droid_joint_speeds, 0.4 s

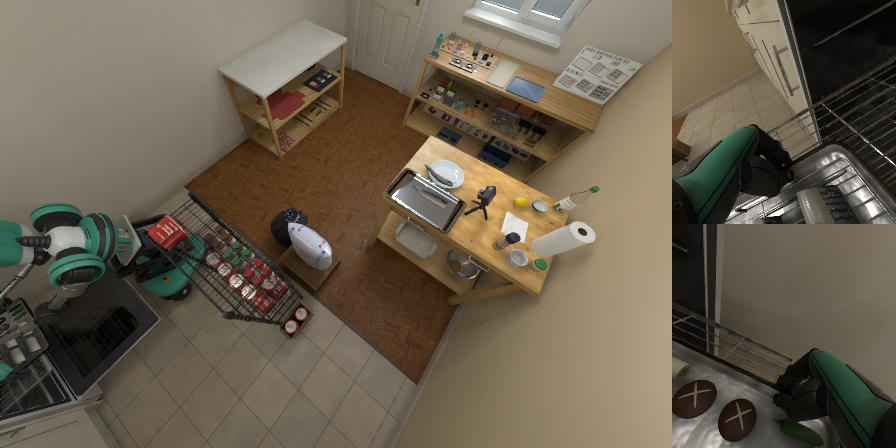R joints 86 -4 -48 49 -9 -101 115, 759 -111 583, 28 -7 -96, 16 -98 12, 0, tips 16 40 124, 23 52 126, 4 53 125, -13 52 122, -28 54 109. L joints 88 3 -11 37 -26 -91 104, 789 320 584, 24 1 -97, 13 -99 2, 0, tips 15 -40 124, 21 -53 125, 3 -53 124, -13 -52 122, -29 -50 109. Torso joints 20. Base. Camera -669 1280 2077, -30 -31 -90, -76 65 2

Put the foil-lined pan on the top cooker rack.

[0.00, 0.00, 0.00, 0.00, 0.00, 0.00, 0.00, 0.96, -0.002, -0.033, 0.009, 0.003, 0.020, 0.006, 0.000, 0.011, 0.003, -0.001, 0.014, 0.003, -0.004, 0.013, 0.000, -0.02, 0.00, 0.00, 0.03, 0.00, -0.01, -0.01, 0.96, -0.002, 0.034, 0.009, -0.001, -0.017, 0.004, 0.000, -0.012, 0.004, -0.001, -0.013, 0.001, -0.002, -0.013, 0.001, 0.000, 0.000, 0.000, 0.000]
